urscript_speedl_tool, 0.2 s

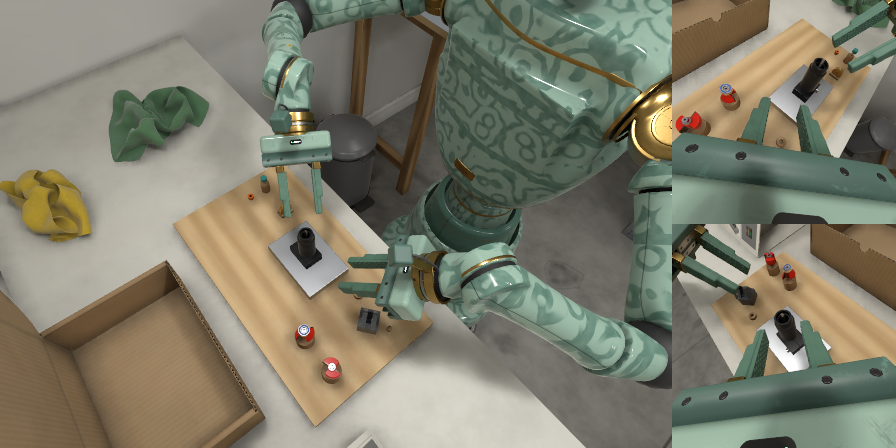R -44 562 372, 11 61 -79, -99 0 -15, 40. L 37 573 257, -76 59 28, 34 -1 94, 34. Base. Camera 697, 2 85 52, 100 -2 0

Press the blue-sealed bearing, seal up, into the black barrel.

speedl(in_tool([-0.091, -0.012, -0.138, -0.02, 0.13, 0.05]), a=5) # right
rq_move(161) # right
speedl(in_tool([-0.002, -0.206, 0.072, -0.04, -0.12, 0.04]), a=5) # left
rq_move(177) # left
set_base([0.000, 0.000, 0.00])
